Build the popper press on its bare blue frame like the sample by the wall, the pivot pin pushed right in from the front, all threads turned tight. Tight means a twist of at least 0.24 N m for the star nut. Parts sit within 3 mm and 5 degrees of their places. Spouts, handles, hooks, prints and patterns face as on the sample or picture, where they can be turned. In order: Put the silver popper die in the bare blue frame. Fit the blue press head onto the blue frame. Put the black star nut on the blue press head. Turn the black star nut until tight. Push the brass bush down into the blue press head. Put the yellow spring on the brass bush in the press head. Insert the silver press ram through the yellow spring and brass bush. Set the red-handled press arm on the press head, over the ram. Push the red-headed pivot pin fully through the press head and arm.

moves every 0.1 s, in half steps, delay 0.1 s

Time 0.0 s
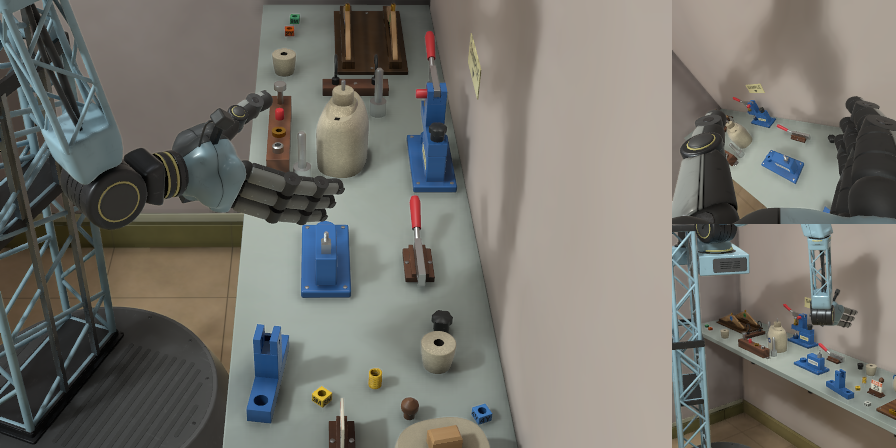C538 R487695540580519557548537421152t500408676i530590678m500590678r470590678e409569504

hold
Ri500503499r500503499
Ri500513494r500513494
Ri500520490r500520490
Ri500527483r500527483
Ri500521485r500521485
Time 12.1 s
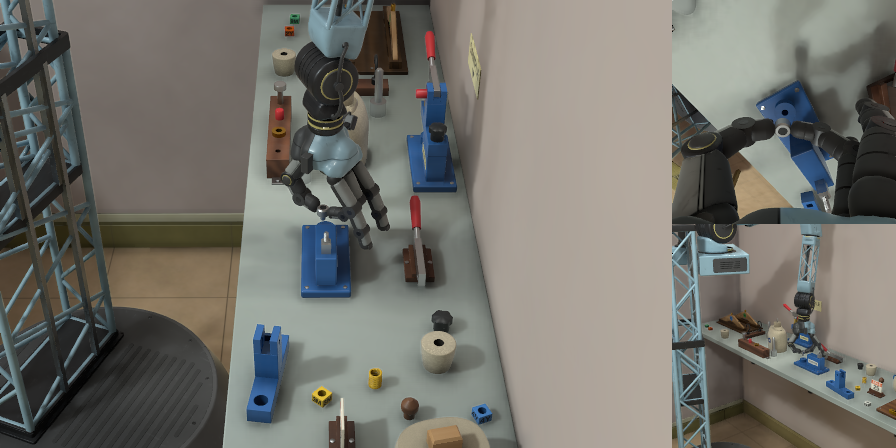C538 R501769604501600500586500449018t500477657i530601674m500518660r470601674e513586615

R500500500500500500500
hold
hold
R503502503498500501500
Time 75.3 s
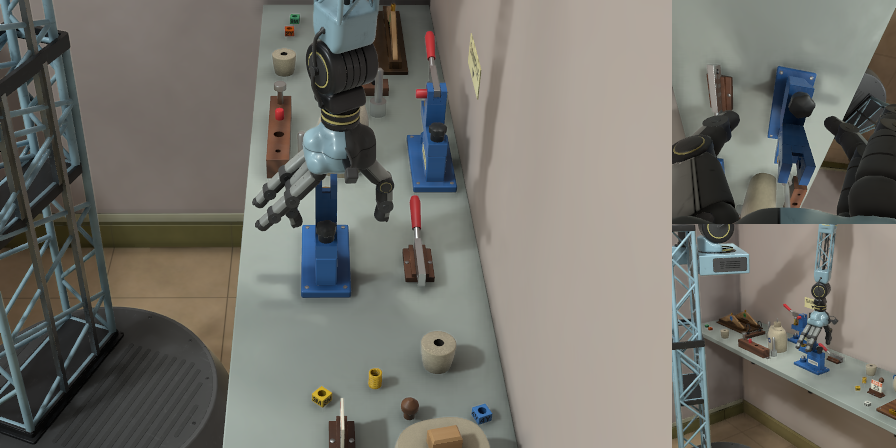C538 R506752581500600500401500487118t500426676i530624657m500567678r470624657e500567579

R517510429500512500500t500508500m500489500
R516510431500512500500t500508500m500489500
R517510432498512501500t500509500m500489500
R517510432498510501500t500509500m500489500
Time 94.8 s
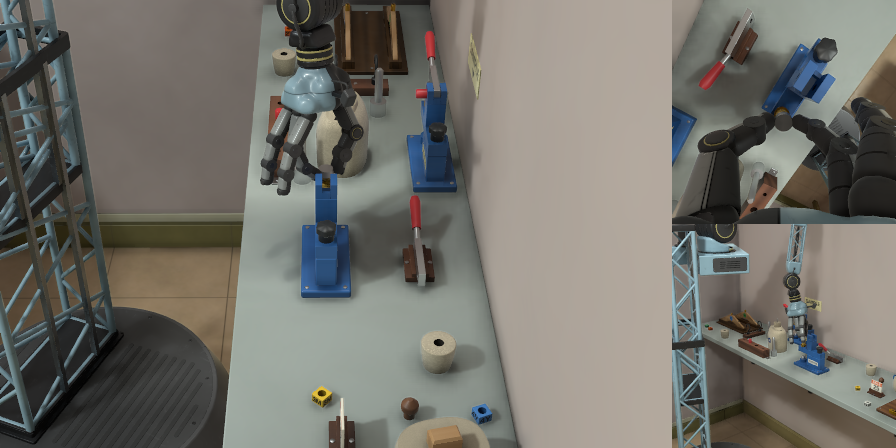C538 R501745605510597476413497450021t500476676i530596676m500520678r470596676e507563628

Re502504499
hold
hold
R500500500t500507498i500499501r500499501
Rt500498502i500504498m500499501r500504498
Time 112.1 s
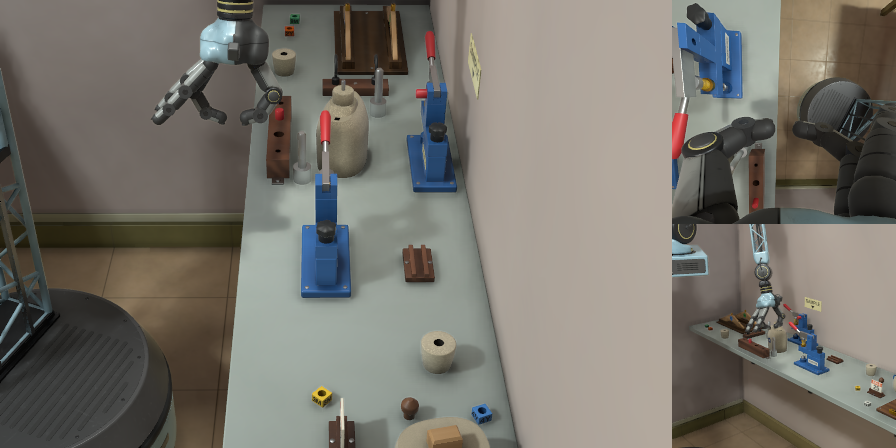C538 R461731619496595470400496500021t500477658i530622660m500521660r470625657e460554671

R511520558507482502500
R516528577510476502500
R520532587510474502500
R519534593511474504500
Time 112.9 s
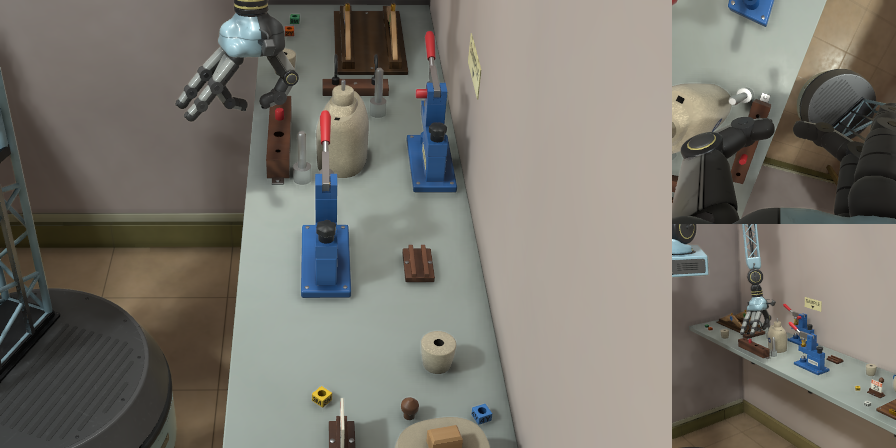C538 R469744653501598482406494466022t500476658i530622659m500522660r470625657e459561681

R520538597511474501500
R520538594511474504500
R521540592513474503500
R519544590513474503500
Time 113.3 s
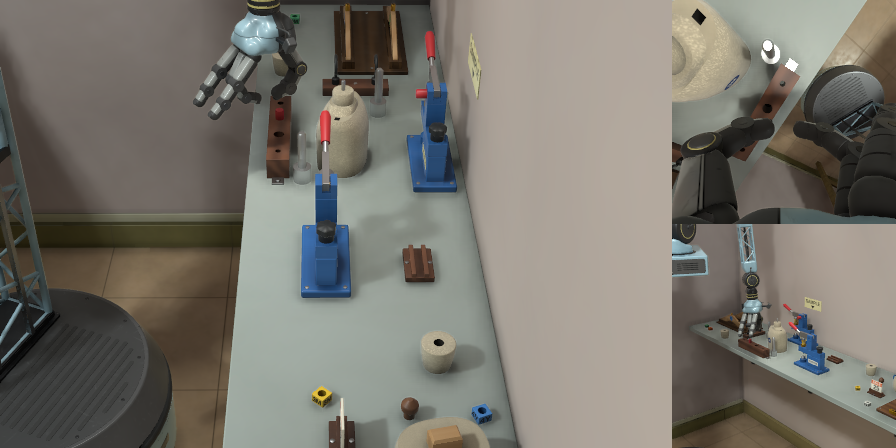C538 R473752673501599490415495448022t500476658i530622659m500522660r470625657e458568689

R517548581513474503500
R514548568511474501500
R510542544508478501500
R506534523508486501500
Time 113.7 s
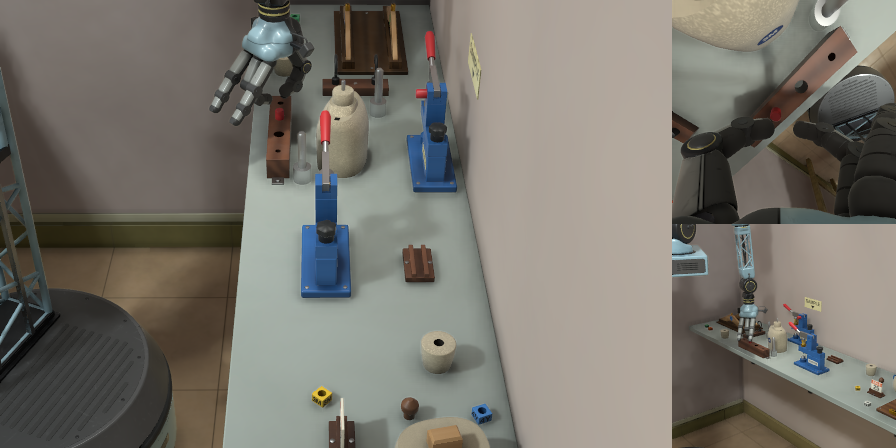C538 R477762690500600497426498433022t500476658i530622659m500522660r470625657e459577693

R502520509506494501500
R501506502503498500500
hold
hold
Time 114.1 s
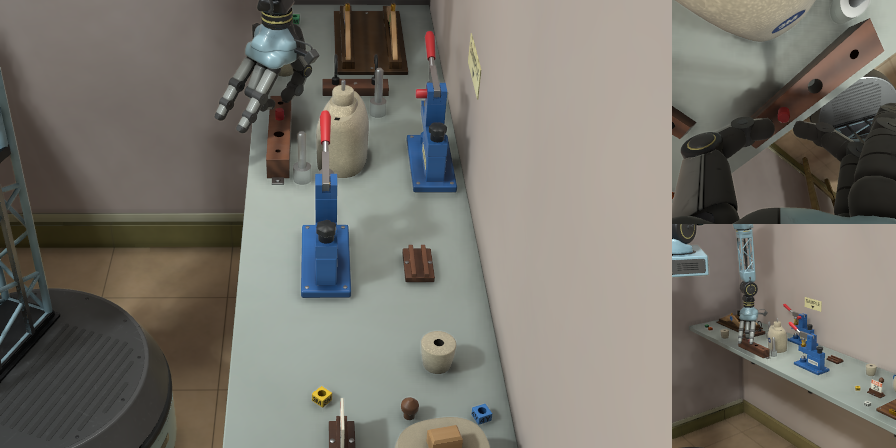C538 R477765692500600500430500429022t500476658i530622659m500522660r470625657e461582690

R501512494
R501526492
R501532494
R502526499
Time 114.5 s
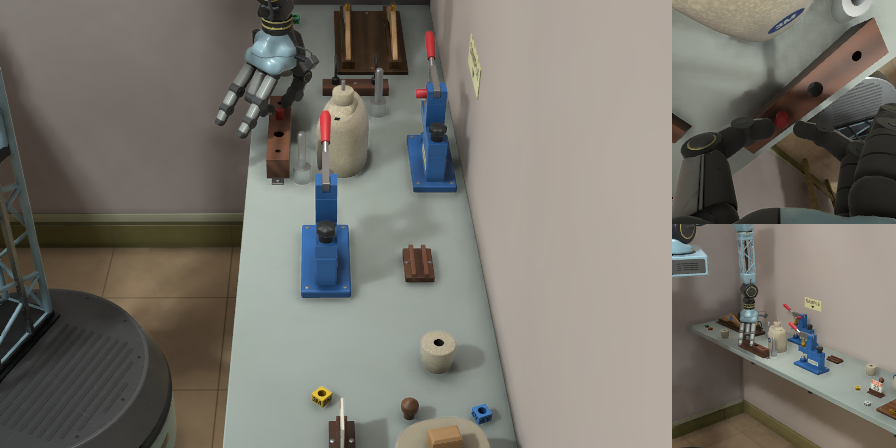C538 R477769691500600500429500429022t500476658i530622659m500522660r470625657e462584689

R500516500
hold
hold
hold
Rt500504500i500503497m500497500
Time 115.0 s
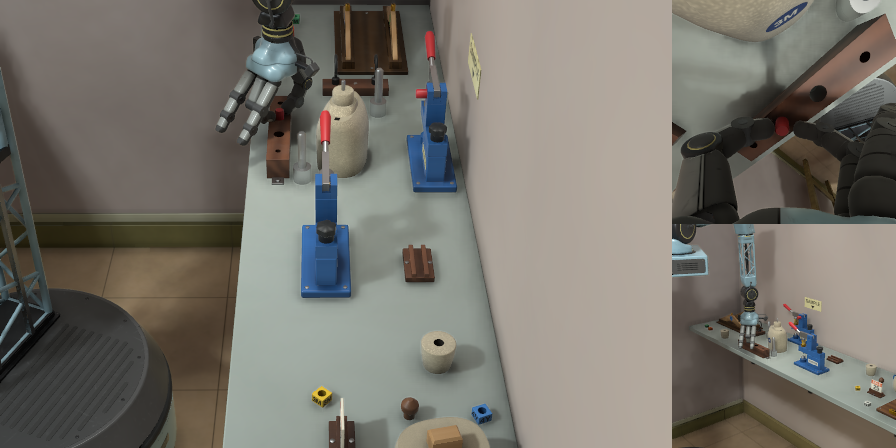C538 R478772691500600500429500429022t500476658i530622659m500522660r470625657e463588688

R500500500500502500500t500506500m500495500
Rm500495500
R500500500500500500500t500499500i500503497m500495500
Rt500502498m500495497r500499501
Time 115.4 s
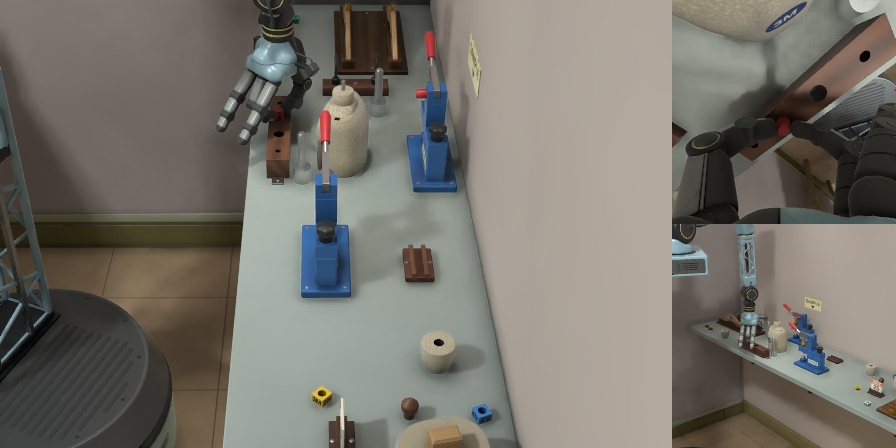C538 R478771691500600500429500430015t500480658i530621660m500518660r470625657e463588689

Rt500509494i500500499m500484491r500494505
Rt500517489i500497503m500475483r500493506
Rt500518489i500494505m500473482r500492506
Rt500519490i500494505m500473483r500492506
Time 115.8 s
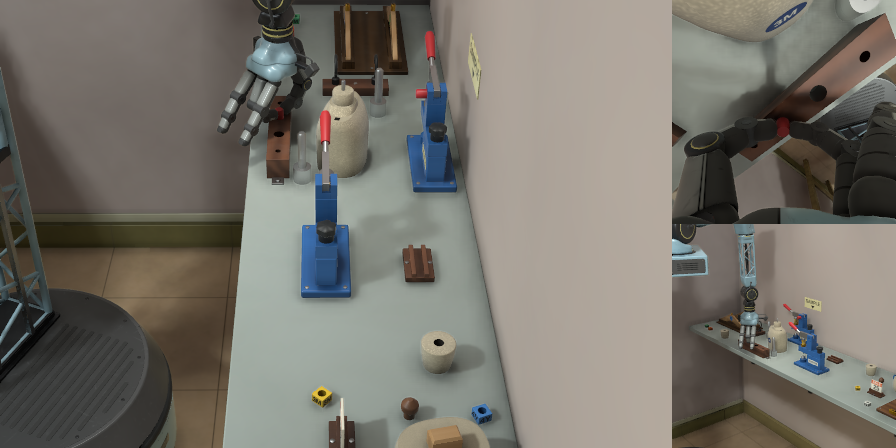C538 R478772691500600500429500430012t500481656i530617663m500515658r470619661e463588689

Ri500493505r500492506
Ri500494504m500472482r500492505
Ri500495503r500492505
Ri500495503r500492505
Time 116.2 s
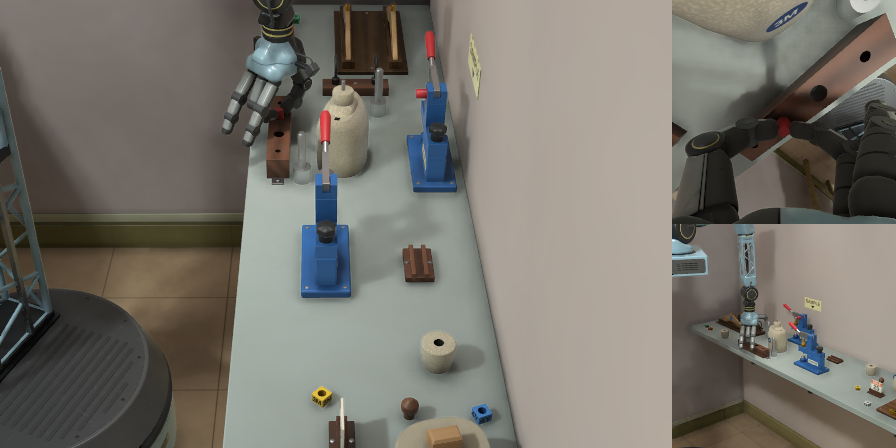C538 R478772691500600500429500430011t500481657i530610669m500516659r470611668e463588689

Ri500495503r500492505
Ri500494503r500492504
Rr500493504e498500504
Ri500496502r500494503e496500508
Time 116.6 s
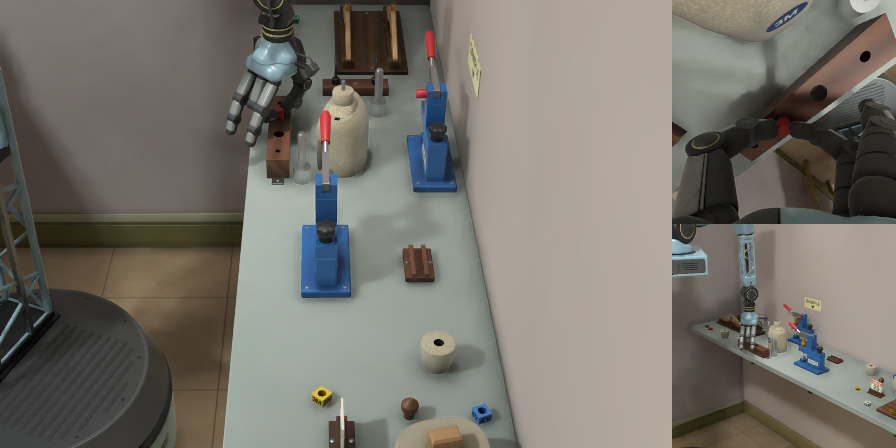C538 R478772691500600500429500430011t500481657i530603673m500516659r470599674e463588689

Ri500495502e496500508
Re496500508
Ri500496502e494502512
Re494502512
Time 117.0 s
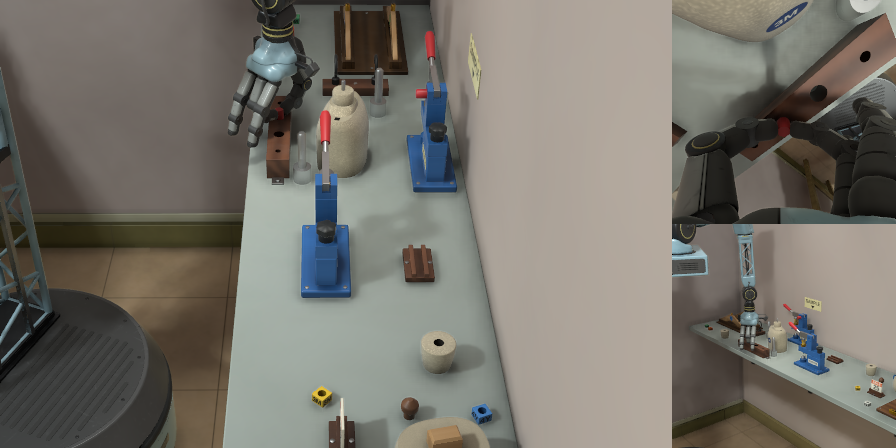C538 R478772691500600500429500430011t500481657i530597675m500516659r470595676e462588690

Ri500498501e491500518
R500494500e491498518
R500480500e490480513
R500464500e491466508
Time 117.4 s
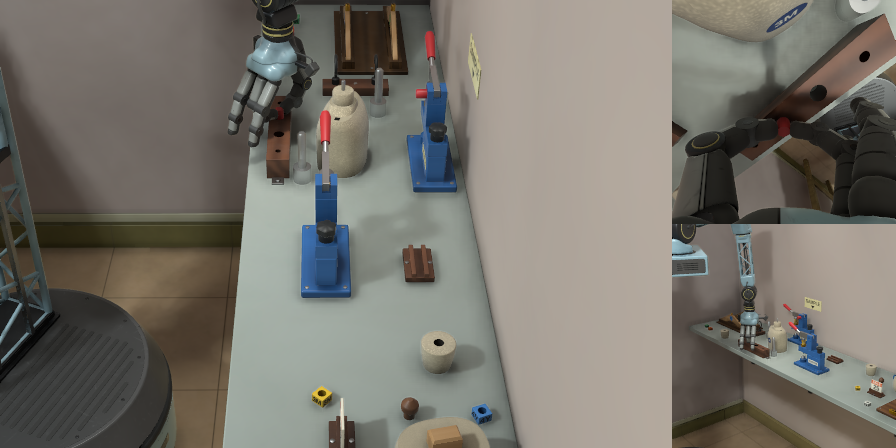C538 R478771691500600500429500429011t500481657i530595676m500516659r470595676e461588693

R500454500e486458511
R500452497500502500500e483454514
R499452493e483454511
R500456487499500498500e490456498
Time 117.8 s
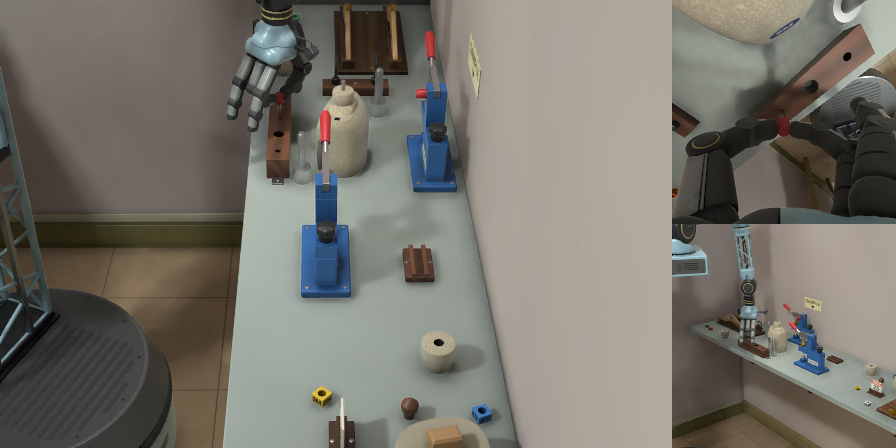C538 R478761691500600500428500430011t500481657i530595676m500516659r470595676e459580695

R497466477499498496500e511462457
R495478468498496494500e532470412
R497482461496496493500e540478390
R496482460495496491500e536484388
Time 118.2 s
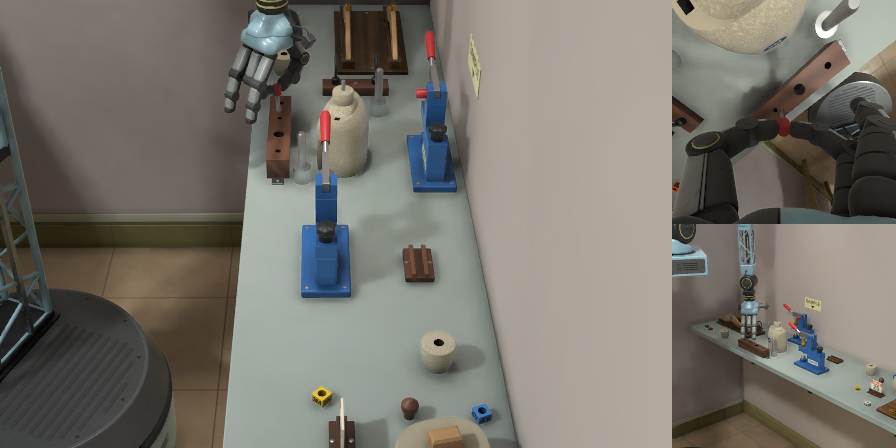C538 R477755685504600498430501429011t500481657i530595676m500516659r470595676e461572685

R494484461494494487500e531494389
R496488460493492482500e528502392
R497488456494492479500e521506405
R494488443491490476500
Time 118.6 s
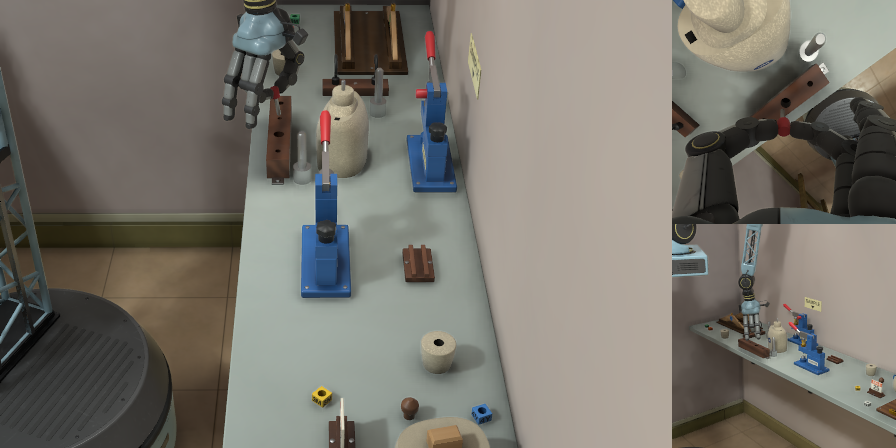C538 R477751676515599494434505425011t500482657i530595676m500516659r470595676e468570662

R490486431489488470500
R491486425488486466500
R492488421487486465500
R492490421487486465500e512544470
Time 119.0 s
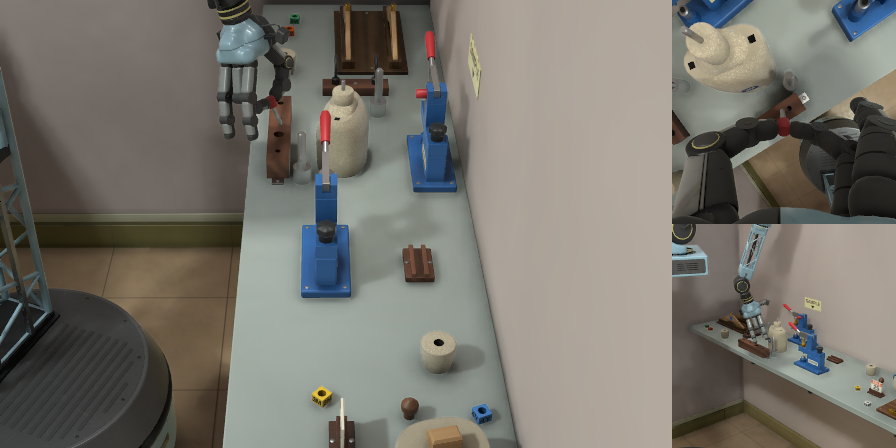C538 R476748661536592488443512419011t500482657i530595676m500516659r470595676e471573645

R491492419485486466500e512550480
R490494418485486466500e512562483
R491496417485488466500e512572483
R491494417485488466500e510578487
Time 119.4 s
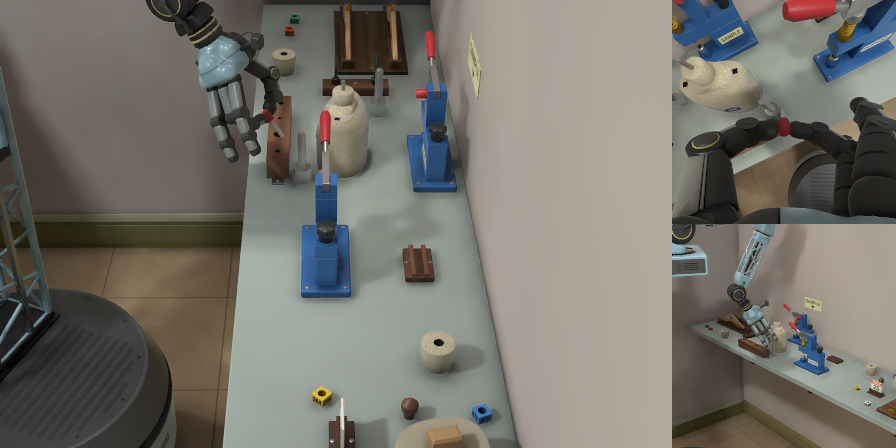C538 R474746645559579485455516412011t500482657i530595676m500516659r470595676e473583639

R493494418484486464500e509586492
R493494415485486463500e507594489
R495496414485486463500
R495496414484486464500
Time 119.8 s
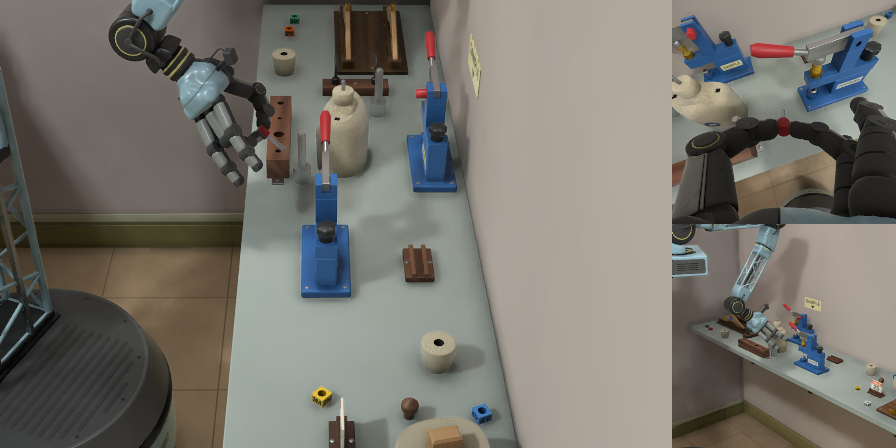C538 R473744628578561485469517407011t500482657i530595676m500516659r470595676e475599635

R497496414484488464500e494604479
R500498415484488464500e490602475
R503500418485488466500e487596475
R502500439488490476500
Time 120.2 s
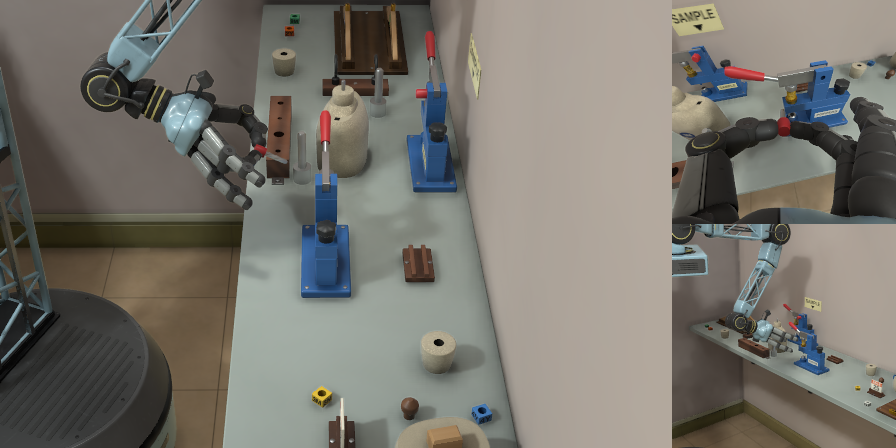C538 R473742611592538488482513402011t500482657i530595676m500516659r470595676e474618630

R502500467494496487500
R500502484496500493500
R503502487498500494500
R503500487496498495500
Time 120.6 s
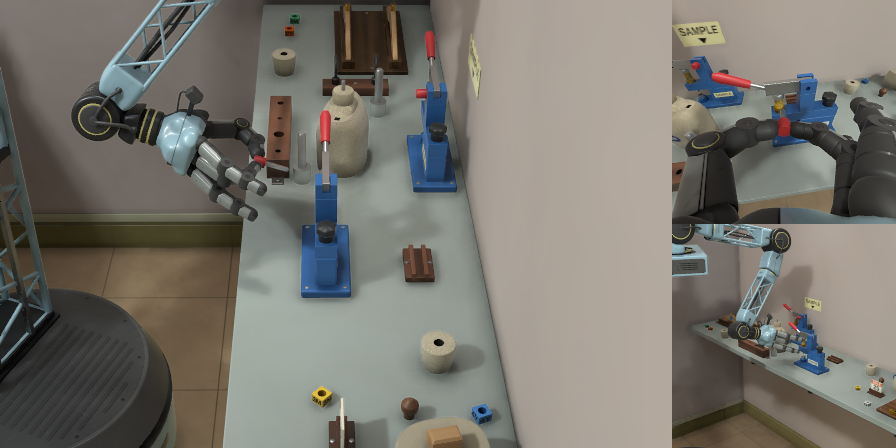C538 R473742604595529490487511401011t500482657i530595676m500516659r470595676e472628627

R501500489496498495500e496512485
R502500490498498494500e495510475
R503500487498498494500e494508464
R501500486499498496500e495504465
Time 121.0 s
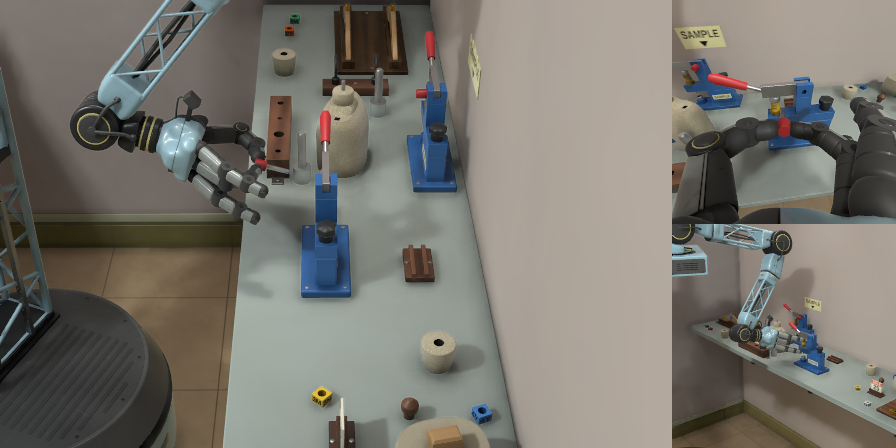C538 R474742602597525491489509401011t500482657i530595676m500516659r470595676e472630624

R498506488500498497500e491502445
R496510493e480498400
R498508491500498497500e469492368
R503500487499496496500e460490362
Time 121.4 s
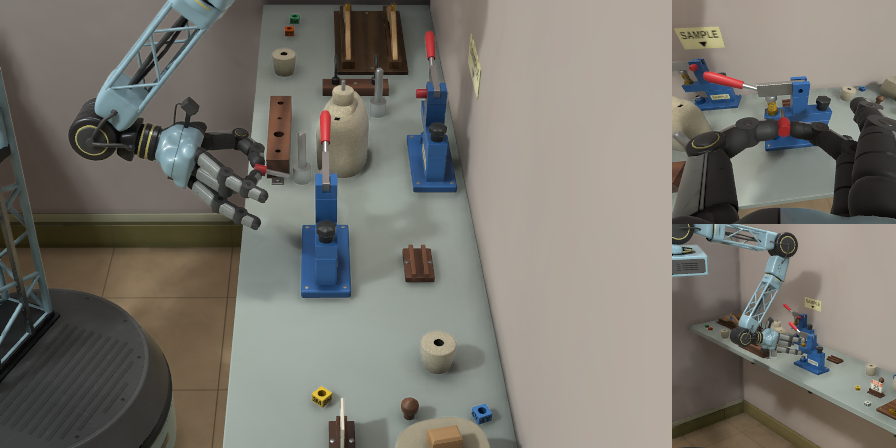C538 R474743600597523491489509401011t500482657i530595676m500516659r470595676e469631611

R507492484496494493500e452492369
R519494466493490482500e446510384
R528504446490486472500e444532403
R533512452489486473500e449542428
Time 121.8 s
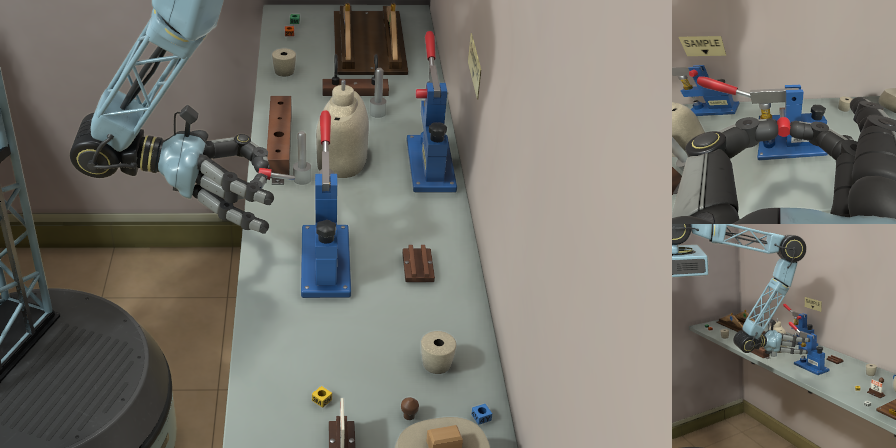C538 R477742594599513494494505400011t500482657i530595676m500516659r470595676e460630583

R533514473491490479500e461532449
R522508489496494488500e479518474
hold
hold
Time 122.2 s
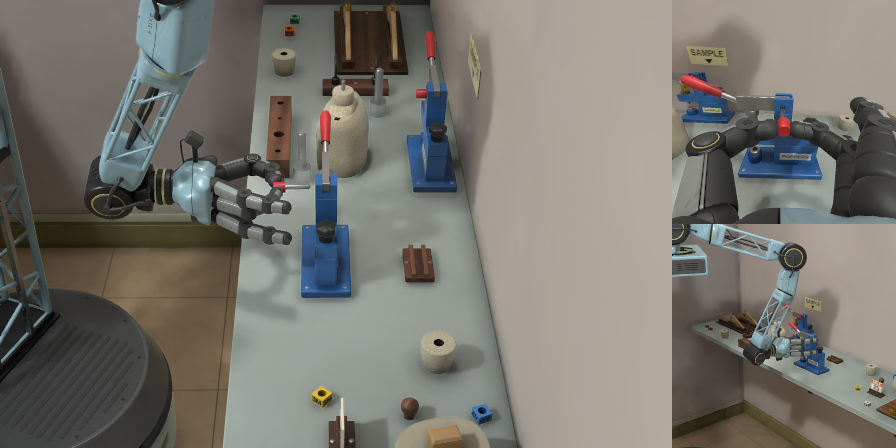C538 R482744588600500500500500400011t500482657i530595676m500516659r470595676e451637572

hold
hold
R503500500500500503500e495494491
R508498501e492490484
R510498500e489488478
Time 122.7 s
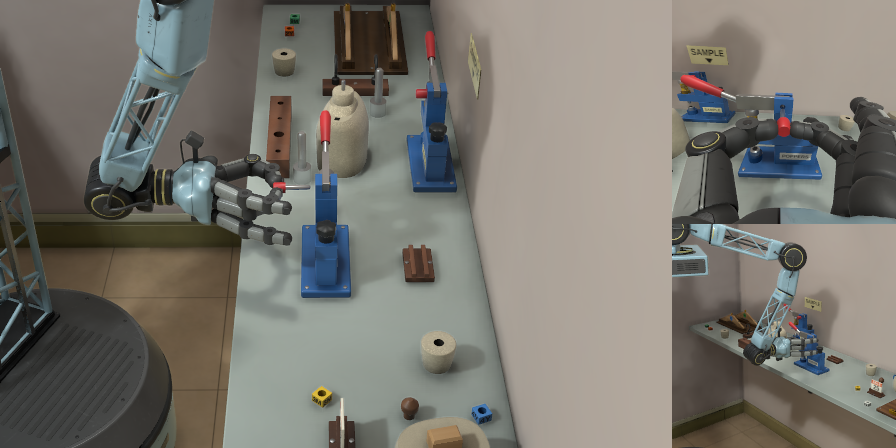C538 R482744588600500500500500400011t500482657i530595676m500516659r470595676e451637571

R511498501501500502500e488492479
R510500500e487492477
R512498498e485496479
R513500500e485496479
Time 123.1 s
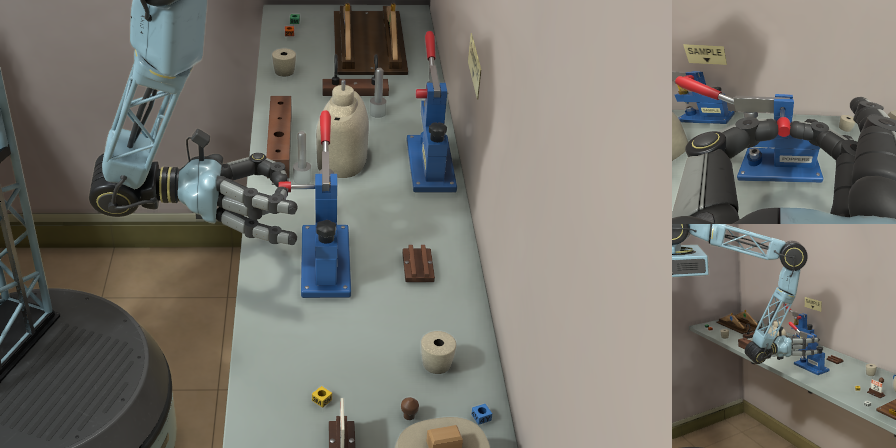C538 R484744588600501500500500400011t500482657i530595676m500516659r470595676e448635567

R513500500e486496480
R516500500e488496482
R517500502e486496480
R518498500e485498481
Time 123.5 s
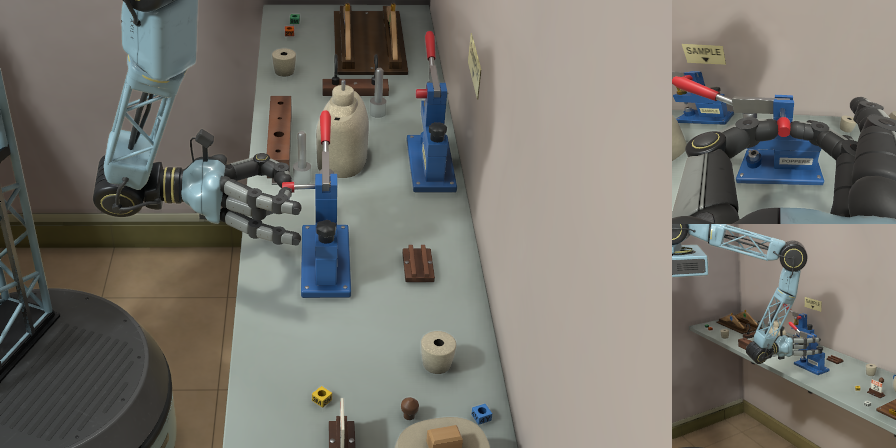C538 R486744588600501500500500400011t500482657i530595676m500516659r470595676e445635562

R520500499e485496481
R520500499e486496483
R518500500e486498483
R521498501e485496481
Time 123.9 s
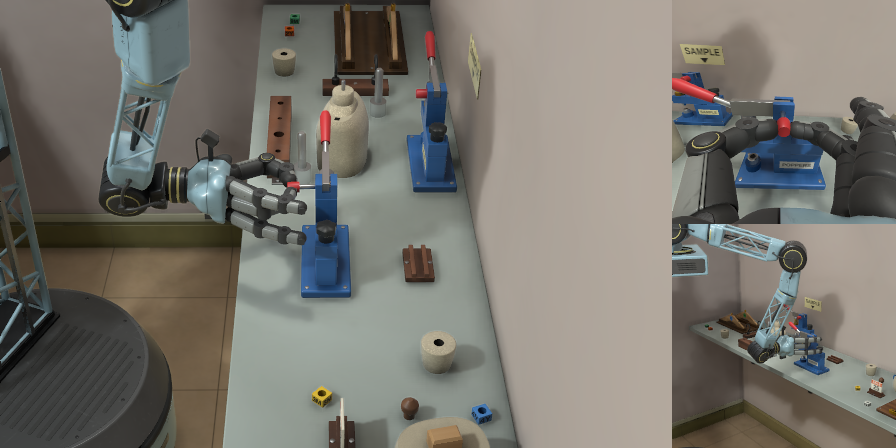C538 R488744588600501500500500400011t500482657i530595676m500516659r470595676e442634558

R521498501e486496483
R520500499e492498491
R520500499
R520500499
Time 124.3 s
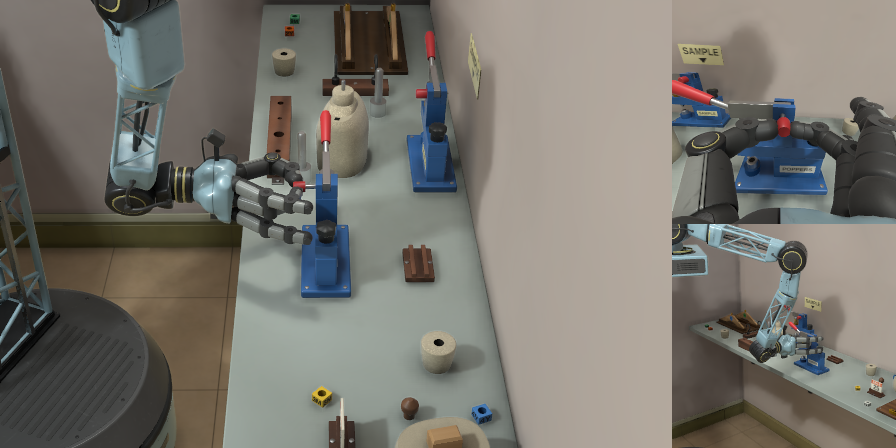C538 R490744588600501500500500400011t500482657i530595676m500516659r470595676e439634555

R520500499
R520500499
R520500499
R521500501
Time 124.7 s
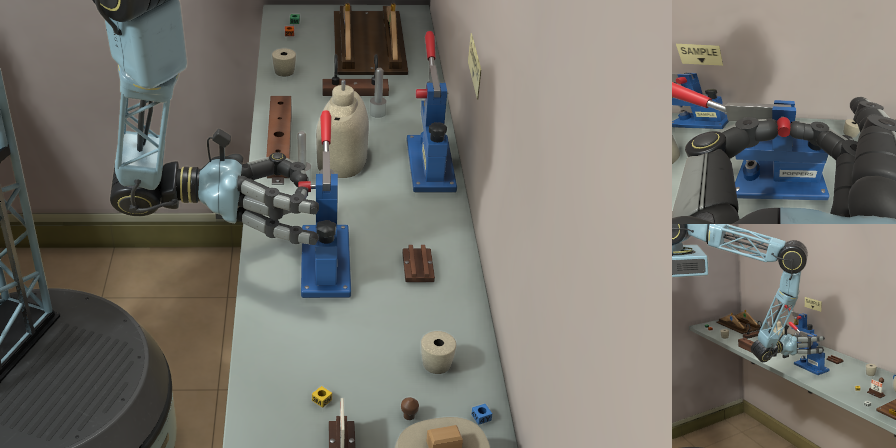C538 R493744588600501500500500400011t500481657i530595676m500516659r470595676e439634555

R523500499
R522500498
R520500499
R524500498
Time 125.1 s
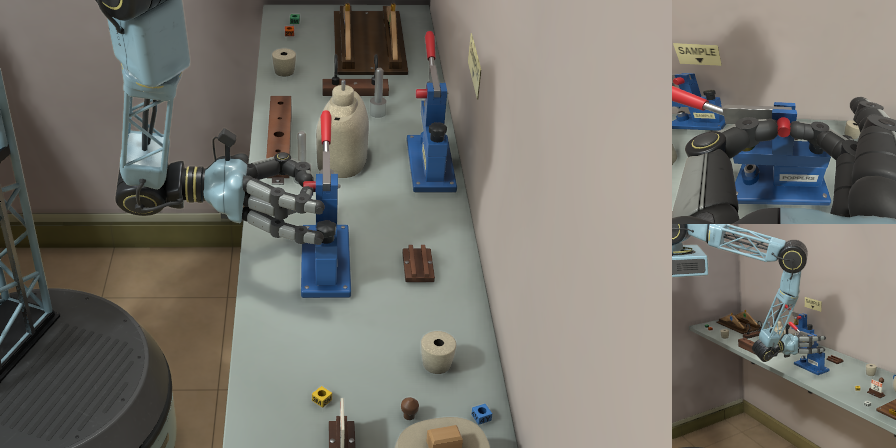C538 R495744588600501500500500400011t500481657i530595676m500516659r470595676e439634555

R530500499
R533500499
R534500498
R537500498
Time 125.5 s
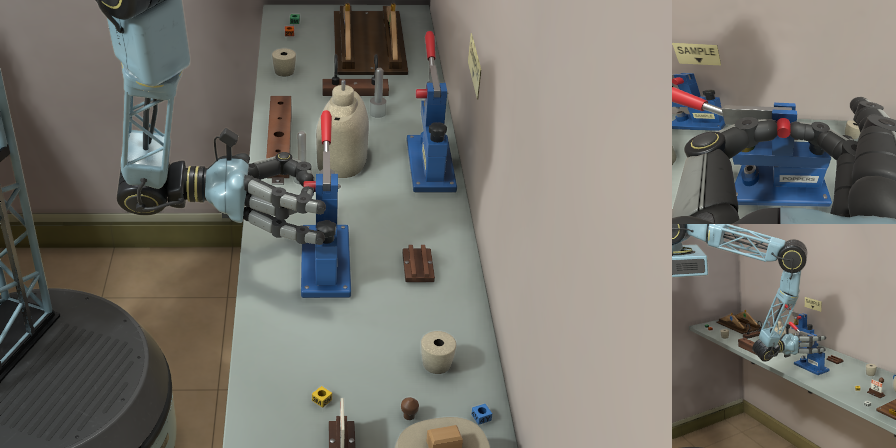C538 R495744589600502500500500400012t500481656i530595676m500516657r470595676e439633556

R542500497
R502502499500500500500
R496500498
hold
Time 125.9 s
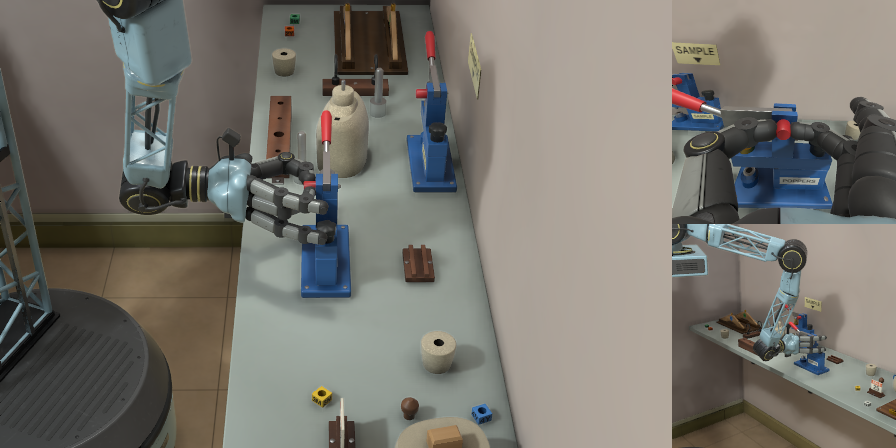C538 R496744589600502499499500400011t500481656i530595676m500516658r470595676e439633555

hold
hold
hold
R503498497499498498500t500512494m500480489
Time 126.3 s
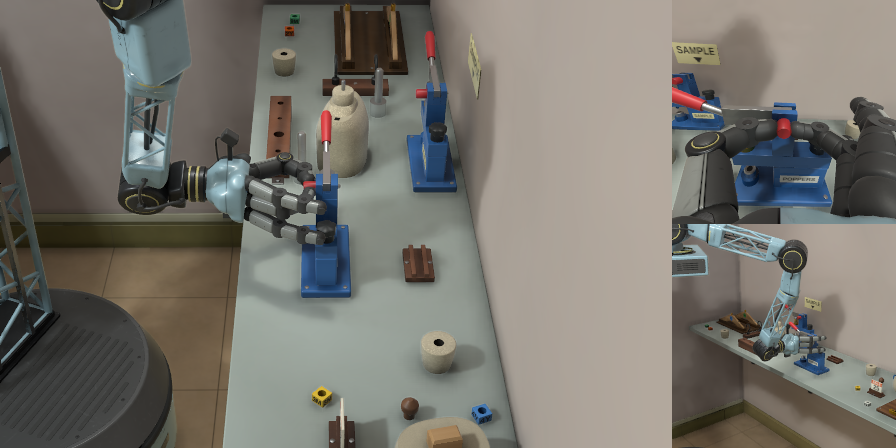C538 R495744589600502499499500400011t500481656i530595676m500516659r470595676e439633555

R500498497t500503499m500494498
R500498500502500499500t500499500m500499500
Rm500501500
Rt500500499
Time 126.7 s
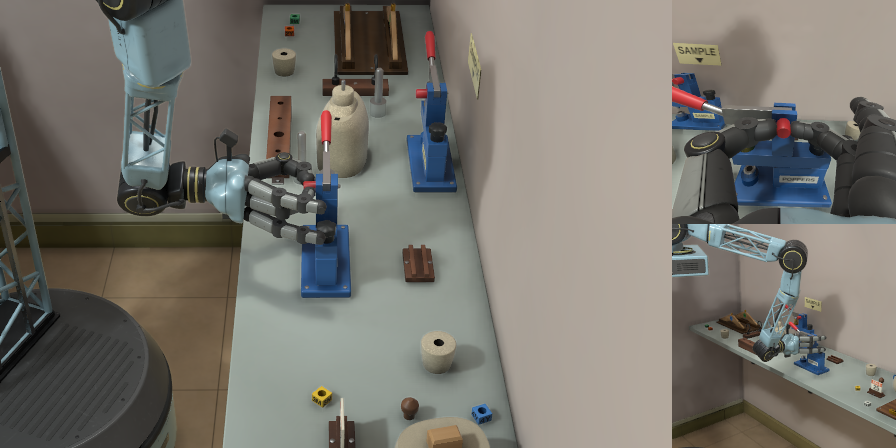C538 R495744588600501500500500400013t500480657i530595676m500517659r470595676e439634555

Rt500500499m500500499
Rt500498499m500502499
R499500498m500502500
R489500499t500498500
